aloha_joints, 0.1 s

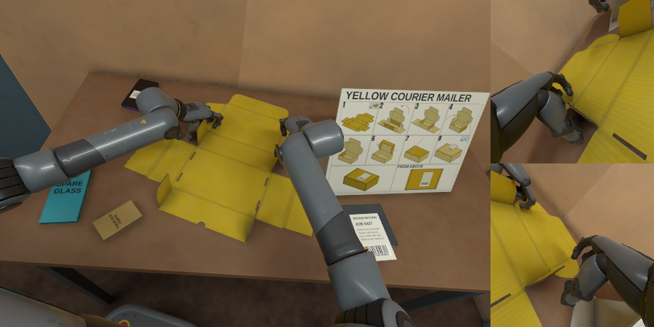R joints 26 50 -32 96 40 -47 12, 670 -263 80, 20 -4 -98, 90 41 17, 29, tips 17 15 108, 27 78 109, 6 44 75, -13 40 67. L joints 35 13 -37 71 25 -42 9, 690 1 10, 18 -12 -98, -82 54 -21, 29, tips 17 -15 108, 27 -78 109, 6 -44 75, -13 -40 66. Torso joints 644. Base. Camera 128 -215 654, 60 8 -80, 27 -96 11
[0.614, 0.225, -0.649, 1.244, 0.433, -0.739, 0.152, 0.30, 0.017, -0.015, 0.108, 0.027, -0.078, 0.109, 0.006, -0.044, 0.075, -0.013, -0.040, 0.066, 0.449, 0.875, -0.563, 1.676, 0.704, -0.812, 0.207, 0.31, 0.017, 0.015, 0.108, 0.027, 0.078, 0.109, 0.006, 0.044, 0.075, -0.013, 0.040, 0.067, 0.644, 0.000, 0.000, 0.000]

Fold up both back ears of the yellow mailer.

[0.614, 0.225, -0.650, 1.243, 0.432, -0.739, 0.152, 0.30, 0.017, -0.015, 0.107, 0.027, -0.078, 0.109, 0.006, -0.044, 0.074, -0.013, -0.040, 0.066, 0.436, 0.851, -0.592, 1.607, 0.725, -0.739, 0.145, 0.30, 0.017, 0.015, 0.108, 0.027, 0.078, 0.109, 0.006, 0.044, 0.074, -0.013, 0.040, 0.066, 0.644, 0.000, 0.000, 0.000]
